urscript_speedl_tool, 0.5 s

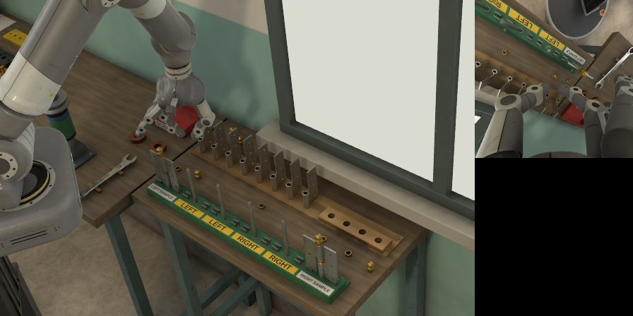R -285 1163 1458, -7 100 2, -97 -7 25, 14, tips 0 -20 175, 30 113 166, 0 18 178, -30 113 167. Camera 1365, -9 65 75, 99 14 0

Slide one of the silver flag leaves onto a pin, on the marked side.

speedl(in_tool([-0.214, 0.032, 0.025, 0.01, -0.04, 0.65]), a=5)
rq_move(229)
set_thumb([0.000, -0.002, 0.001])
set_index([0.000, 0.011, -0.010])
set_middle([0.000, 0.000, 0.000])
set_ring([0.000, 0.011, -0.009])
